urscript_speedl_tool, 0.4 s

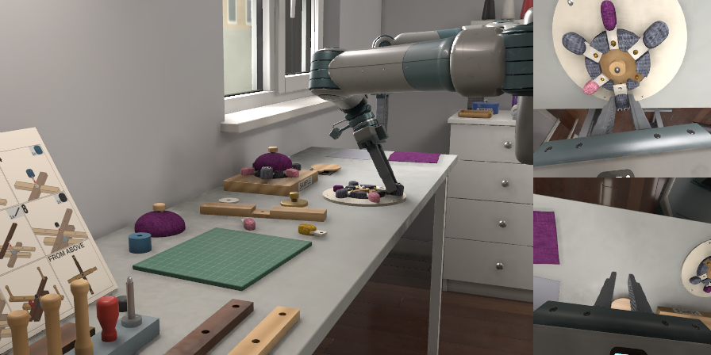R 355 263 1983, 0 100 0, -39 0 -92, 27. L 327 362 1643, 39 87 -29, 37 14 92, 30. Base. Camera 1195, 0 20 98, 100 1 0

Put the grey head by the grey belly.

speedl(in_tool([0.000, 0.000, 0.000, 0.00, 0.00, 0.00]), a=5) # right
rq_move(200) # right
speedl(in_tool([0.000, 0.000, 0.000, 0.00, 0.00, 0.00]), a=5) # left
rq_move(255) # left
set_base([0.000, 0.000, 0.000])
